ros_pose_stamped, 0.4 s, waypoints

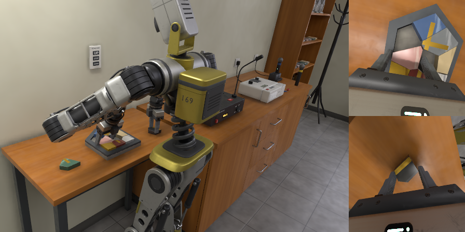R 280 -192 831, 0 0 -100, -91 42 0, 57. L 343 87 846, 37 -2 -93, -7 -100 -1, 76. Base. Camera -509 835 1502, 50 -76 -41, -80 -58 11
right_pose: {position: {x: 0.2800, y: -0.1921, z: 0.8310}, orientation: {x: -0.538, y: 0.843, z: -0.001, w: 0.001}}
right_gripper: {position: 0.0567}
left_pose: {position: {x: 0.3433, y: 0.0869, z: 0.8462}, orientation: {x: 0.982, y: -0.036, z: 0.188, w: 0.004}}
left_gripper: {position: 0.0755}
base: {forward: 0.0000, left: 0.0000, turn_left: 0.000}

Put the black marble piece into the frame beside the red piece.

right_pose: {position: {x: 0.2801, y: -0.1925, z: 0.8619}, orientation: {x: -0.538, y: 0.843, z: -0.001, w: 0.001}}
right_gripper: {position: 0.0468}
left_pose: {position: {x: 0.3431, y: 0.0869, z: 0.8639}, orientation: {x: 0.982, y: -0.036, z: 0.188, w: 0.004}}
base: {forward: -0.0001, left: 0.0000, turn_left: 0.000}
